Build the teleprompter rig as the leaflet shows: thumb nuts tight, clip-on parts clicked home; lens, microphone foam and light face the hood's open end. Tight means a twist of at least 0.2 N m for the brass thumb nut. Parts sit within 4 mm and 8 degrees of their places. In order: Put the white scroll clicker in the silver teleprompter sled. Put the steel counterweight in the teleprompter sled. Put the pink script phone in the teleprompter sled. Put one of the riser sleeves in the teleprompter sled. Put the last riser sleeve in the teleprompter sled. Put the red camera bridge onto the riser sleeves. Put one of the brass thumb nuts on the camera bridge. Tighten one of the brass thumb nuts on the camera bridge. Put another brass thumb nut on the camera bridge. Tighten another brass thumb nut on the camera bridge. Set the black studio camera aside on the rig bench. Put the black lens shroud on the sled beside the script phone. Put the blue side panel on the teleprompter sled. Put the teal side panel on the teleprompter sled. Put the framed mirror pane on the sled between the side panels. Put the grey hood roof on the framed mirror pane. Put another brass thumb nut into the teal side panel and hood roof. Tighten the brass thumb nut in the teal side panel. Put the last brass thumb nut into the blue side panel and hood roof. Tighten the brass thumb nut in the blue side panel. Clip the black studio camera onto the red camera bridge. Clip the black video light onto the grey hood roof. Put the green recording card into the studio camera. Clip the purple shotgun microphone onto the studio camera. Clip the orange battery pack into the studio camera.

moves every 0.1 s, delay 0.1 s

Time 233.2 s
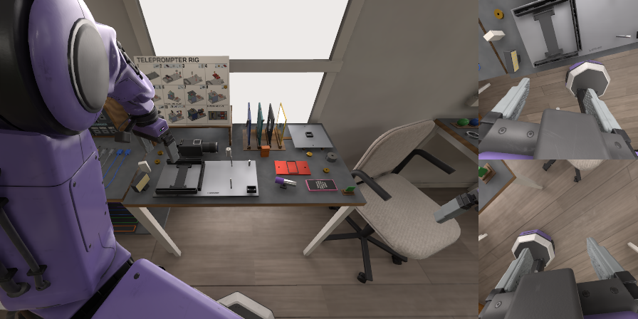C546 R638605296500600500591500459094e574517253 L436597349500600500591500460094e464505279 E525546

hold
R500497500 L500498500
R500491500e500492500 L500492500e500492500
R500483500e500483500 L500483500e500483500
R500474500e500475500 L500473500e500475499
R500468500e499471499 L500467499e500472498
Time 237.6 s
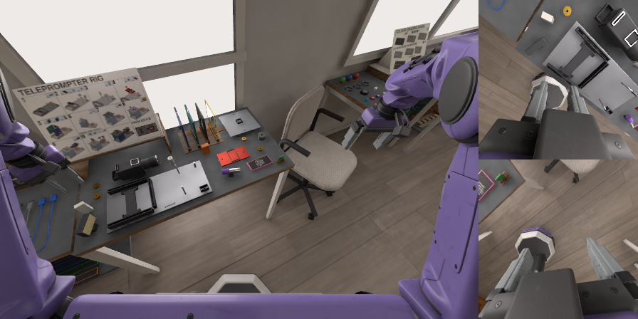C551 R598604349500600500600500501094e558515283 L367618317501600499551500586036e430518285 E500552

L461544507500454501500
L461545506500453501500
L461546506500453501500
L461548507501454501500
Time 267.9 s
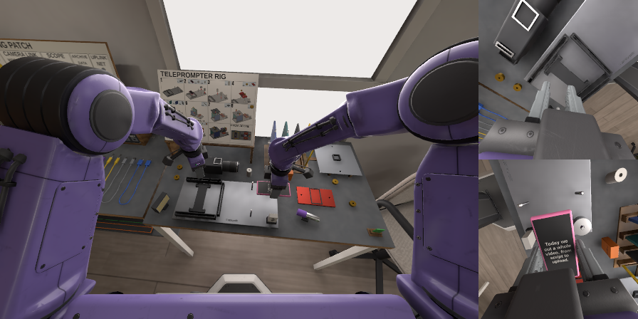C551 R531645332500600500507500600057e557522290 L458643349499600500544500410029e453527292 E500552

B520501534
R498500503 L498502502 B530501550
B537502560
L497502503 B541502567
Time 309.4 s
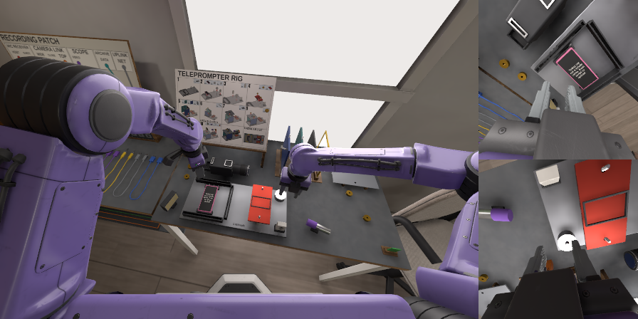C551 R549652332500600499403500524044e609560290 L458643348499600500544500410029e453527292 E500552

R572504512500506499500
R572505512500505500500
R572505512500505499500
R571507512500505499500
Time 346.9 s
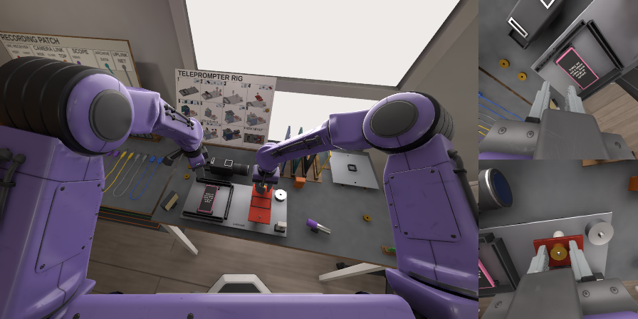C551 R523662342500600500600500498037e565544305 L458643348499600500544500410029e453527292 E500552

R500500500500434500500e525517502
R500500500500434500500
R500500500500445500500
R500500500501465500500
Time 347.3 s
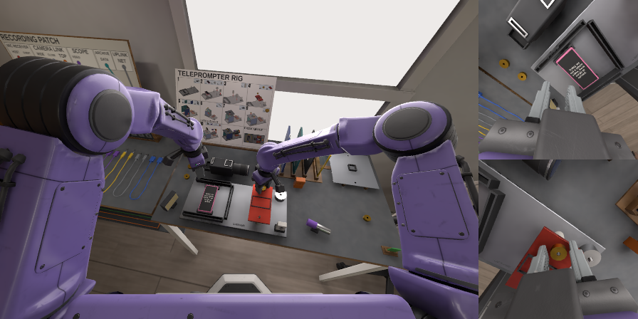C551 R523662342500600500575500566037e573549306 L458643348499600500544500410029e453527292 E500552

R500500500
R500500500500495500500
R500499500500499500463
hold
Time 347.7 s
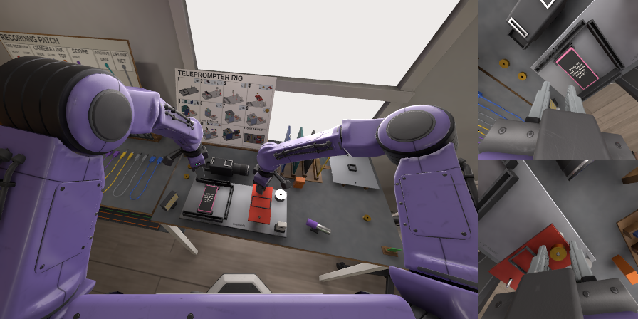C551 R523662342500600501559500581037e575551306 L458643348499600500544500410029e453527292 E500552

R500500500
hold
R500500500500512500500e499499500
R500500500500533500500
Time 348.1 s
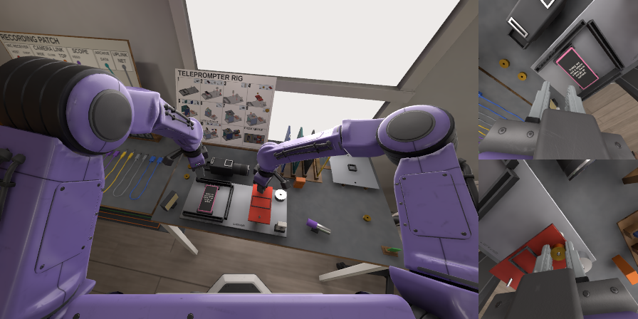C551 R523662342500600500559500581025e575551306 L458643348499600500544500410029e453527292 E500552

R500500500500554500500
R500500500500566500500e478483498
R500500500500571500500
R500500500500572500500
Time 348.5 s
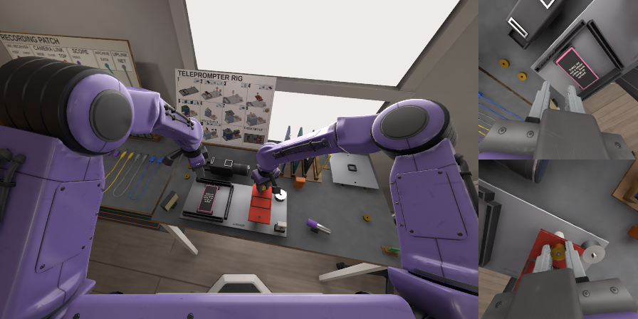C551 R523662342500600501593500537025e571548305 L458643348499600500544500410029e453527292 E500552

R500500500500572500500e473484496
R500500500500572500500
R500500500500564500500
R500500500500551500500
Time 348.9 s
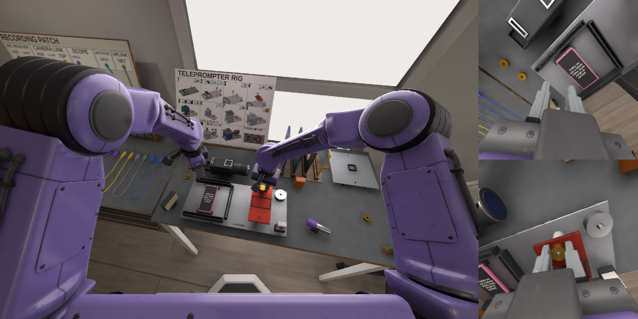C551 R523662342500600500591500458025e562543304 L458643348499600500544500410029e453527292 E500552

R500500500500535500500
R500500500500523500500
R500500500500514500500
R500500500500508500500
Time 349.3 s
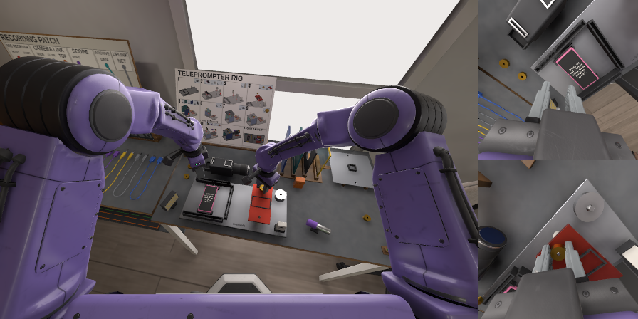C551 R523662342500600500567500426025e556540303 L458643348499600500544500410029e453527292 E500552

hold
hold
hold
R499500500500509500500
R499500500500516500500
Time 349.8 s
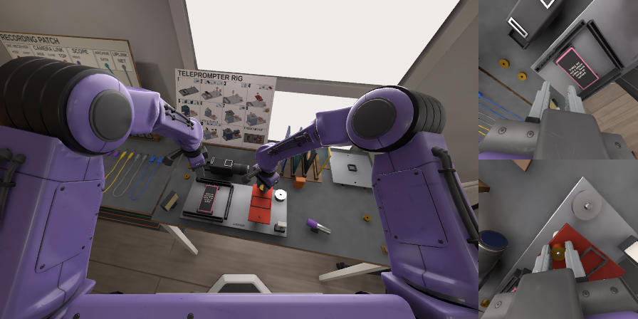C551 R523662342500600500564500423025e555540303 L458643348499600500544500410029e453527292 E500552

R499500500500520500500e495498499
R499500500500519500500
R499500500500514500500
hold
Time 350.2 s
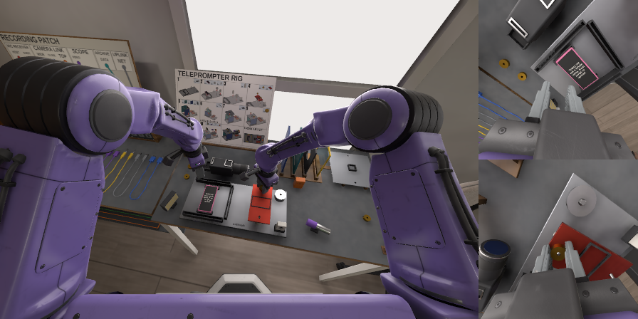C551 R523662342500600500550500414025e554540302 L458643348499600500544500410029e453527292 E500552

hold
hold
hold
R500500500500500500500
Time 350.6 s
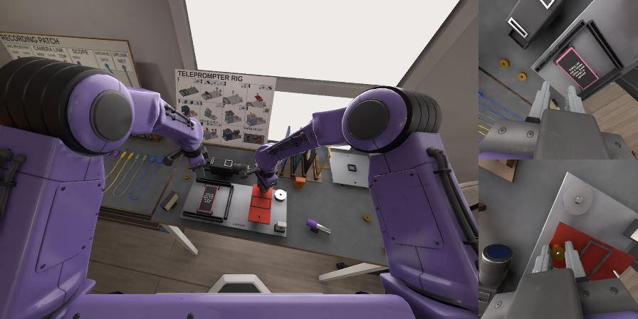C551 R523662342500600500545500411025e553540302 L458643348499600500544500410029e453527292 E500552

hold
hold
hold
R500500500500500500514
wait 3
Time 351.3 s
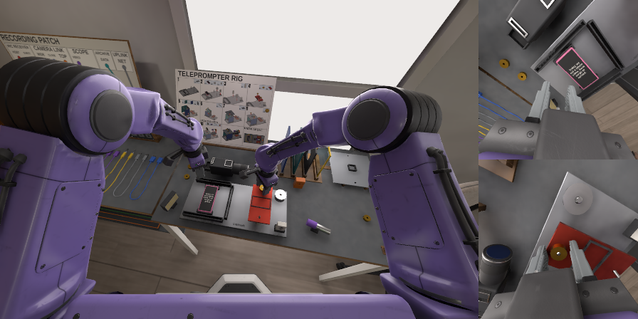C551 R523662342500600500545500411039e553540302 L458643348499600500544500410029e453527292 E500552

R500495500
R500484500500501501500
R505472499500497501500
R519467496500486500500
R534470491500473500505
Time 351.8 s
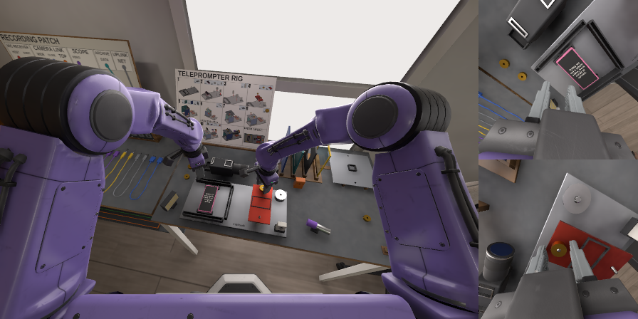C551 R524657342500600500546500411039e557535300 L458644348499600500544500410029e453527292 E500552

R546481488500463500500e551484488
R551492487500458500500e557493490
R553502487500457500500
R554506487500456500500
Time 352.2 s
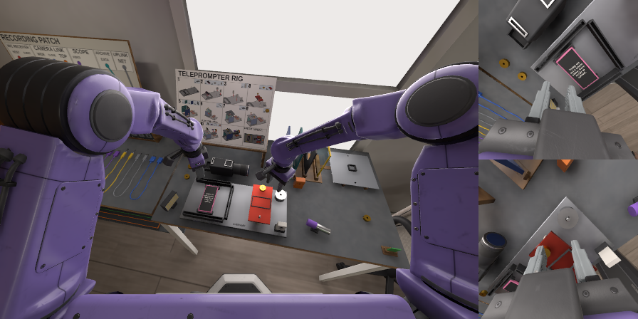C551 R536651339500600501573501431044e569531297 L458643349499600500544500410029e453527292 E500552

R554509487500456499500
R554509486500456499500e555513484
R554510486500456499500
R554510486499456500500
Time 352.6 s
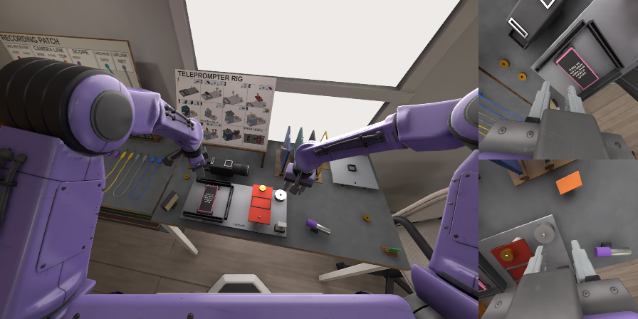C551 R553653335500600501597501474044e587533293 L458644348499600500544500410029e453527292 E500552

R554509487500456500500
R554509487500456499500
R554509487500456499500e547521468
R553509486500456499500e545524465
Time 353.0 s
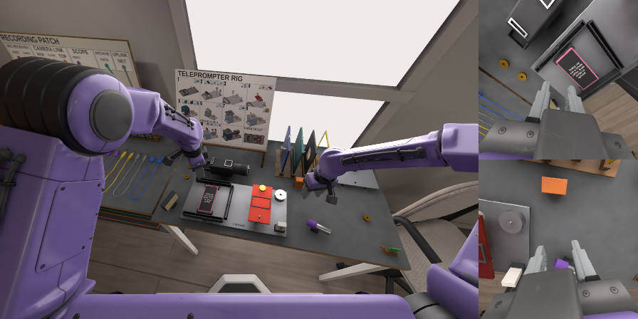C551 R571656331499600500597501523044e604538285 L458643348499600500544500410029e453527292 E500552

R554510486500456499500e543526462
R554510486500456499500e538526461
R554510487500456499500
R554510487500456499500
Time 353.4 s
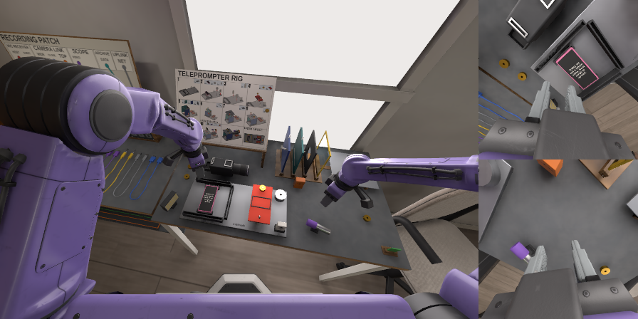C551 R588659327499600500575500567044e619546274 L458643348499600500544500410029e453527292 E500552

R554509487500456500500
R554509487500456500500e523531458
R554510486500456500500e520534457
R554512486500456499500e516536460
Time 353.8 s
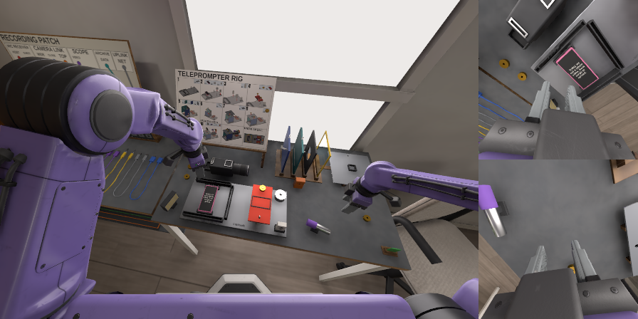C551 R606662323499600500534500594044e628555260 L458644348499600500544500410029e453527292 E500552

R553516487500456499500e509525474
R549519488500459499500e504512486
R540522491500466499500e501507497
R529520493500476499500
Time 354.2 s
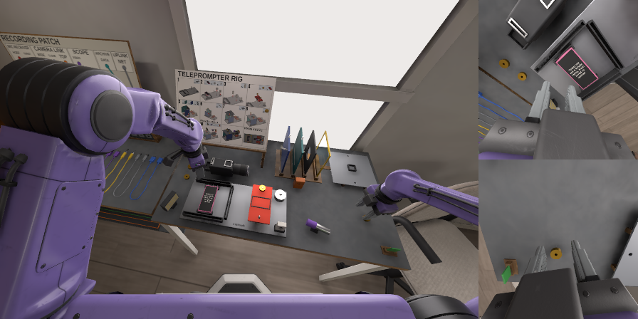C551 R623667319499600500486500599044e632565250 L458644349499600500544500410029e453527292 E500552

R517514496
hold
hold
R500500500501499500500
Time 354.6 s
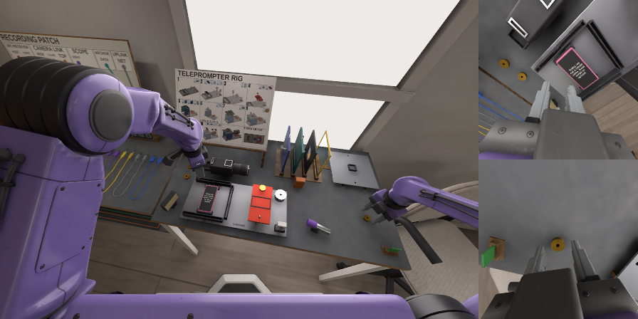C551 R631672317500600499466501594044e632567250 L458643348499600500544500410029e453527292 E500552

hold
hold
hold
R500500500500506500500
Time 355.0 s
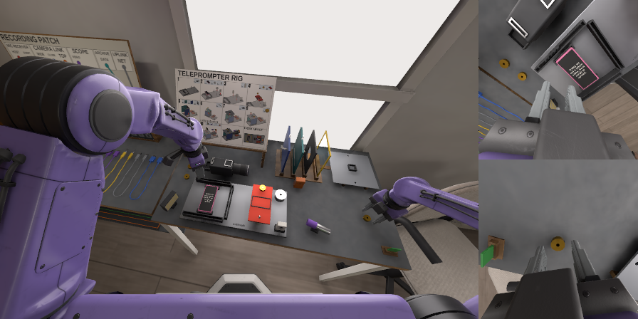C551 R631672317500600500465500594044e633567249 L458643348499600500544500410029e453527292 E500552

R500500500500512500500
R500500500499517500500
R500501500499518499500
R500504500500513499500
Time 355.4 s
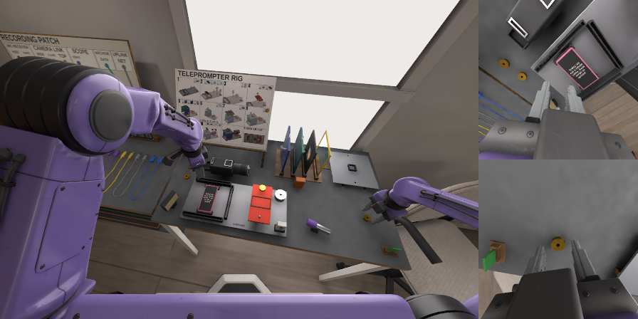C551 R631672317500600500474500597044e632566250 L458643348499600500544500410029e453527292 E500552

R500510500
R500513500500503500500
R500515500
R500513500
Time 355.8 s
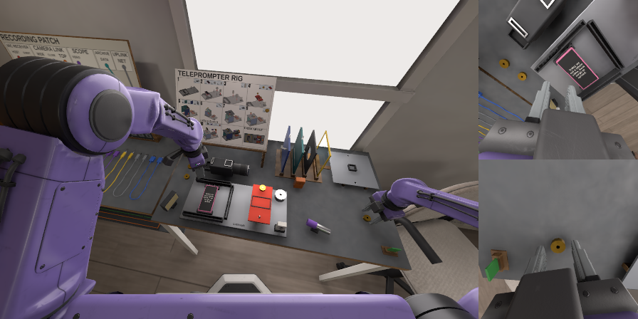C551 R631675317500600500486501599044e631565254 L458643348499600500544500410029e453527292 E500552

R500510500
R500506500
R500504500501500500460
R500502499501500500460
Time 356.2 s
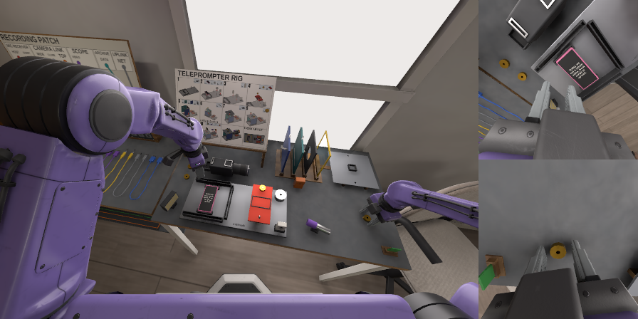C551 R631678317500600499486501599044e631565256 L458643348499600500544500410029e453527291 E500552

R500501500500500500460
R500500500500500500490
R500500500500500500490
R500500500500500500490
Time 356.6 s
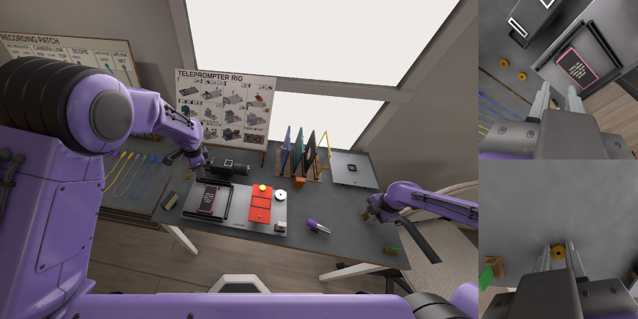C551 R631679317500600500486500599025e631565257 L458643348499600500544500410029e453527292 E500552

R500498500
R500488500e504505484
R496475500500498500500e506506474 Le500499500
R480466500500489500500e504493478
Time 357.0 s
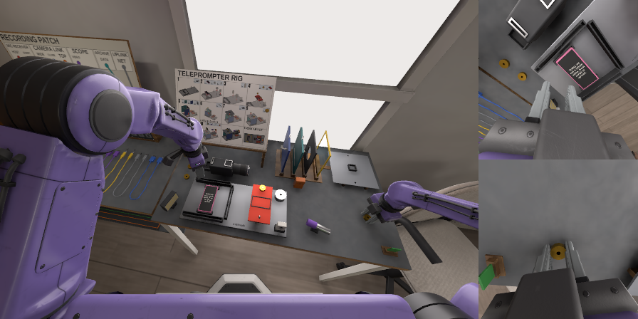C551 R631677317500600500486500599025e631566255 L458643348499600500544500410029e453527291 E500552

R462462499500479500500e498473495
R446467497500469500500e493461509
R437473496499464500500e491465515
R432480495499461500500e492477515
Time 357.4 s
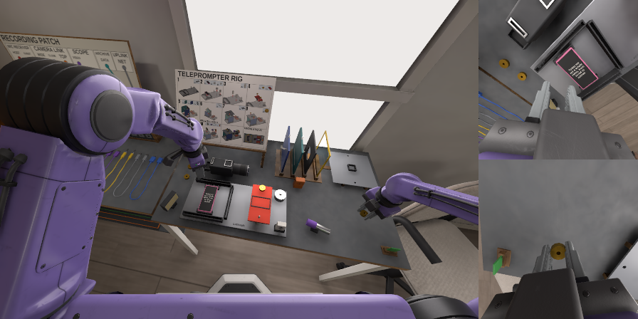C551 R619666317501600501464500593025e631560252 L458643349499600500544500410029e453527292 E500552

R429484496499459500500e493486517
R429486495500459501500e492490520
R429486496500459501500e489489526
R428486496500459501500e485487531
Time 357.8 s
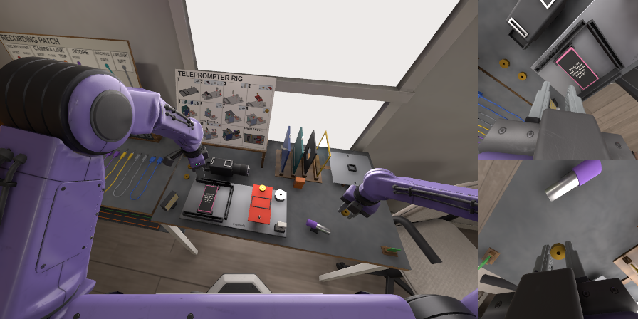C551 R597661315501600500427501568025e629554257 L458643348499600500544500410029e453527292 E500552

R428486497500458501500e480485537
R427487497500458501500e476485541
R428486497500459501500e471485543
R428487496500459501500e467486544
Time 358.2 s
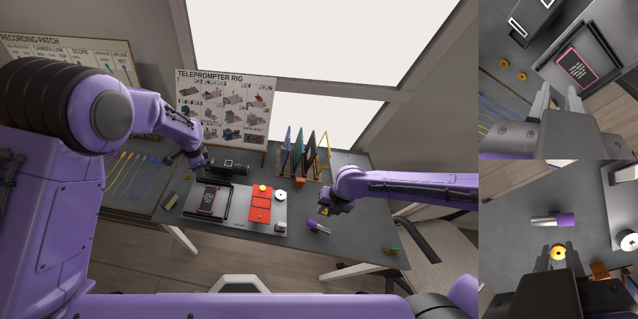C551 R575656314501600500404501529025e623549268 L458644348499600500544500410029e453527292 E500552

R428486496500459501500e463487543
R427486496499459501500e460490542
R427486496499459501500
R427488496499459501500
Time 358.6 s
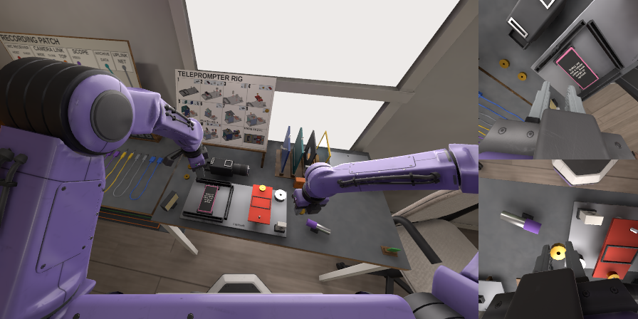C551 R552652313501600500401501484025e611544282 L458644348499600500544500410029e453527292 E500552

R427491496500458501500
R427498496500459501500e449506537
R430506496500461501500
R446516497499470502500
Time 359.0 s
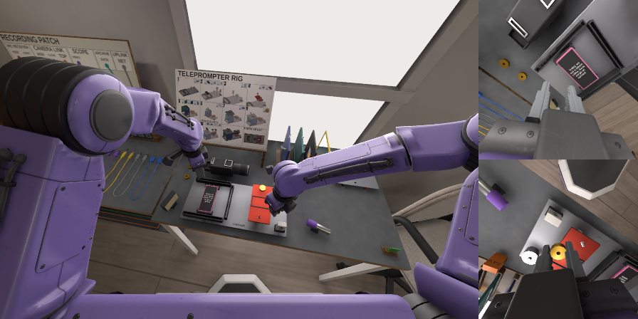C551 R529649312502600501419502441025e595542294 L458643348499600500544500410029e453527292 E500552

R465522498500481502500
R483519498500491502500
hold
R498504499
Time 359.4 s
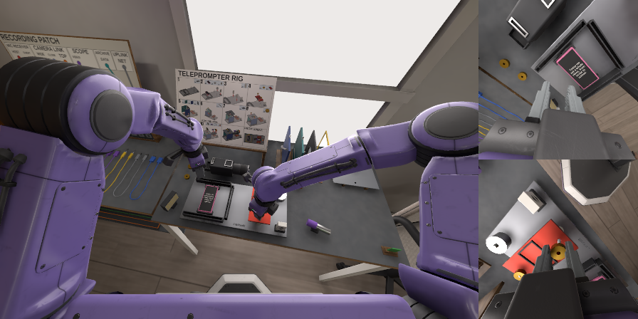C551 R518655311500600500434501425025e584548302 L458644348499600500544500410029e453527291 E500552

hold
hold
hold
R500502500
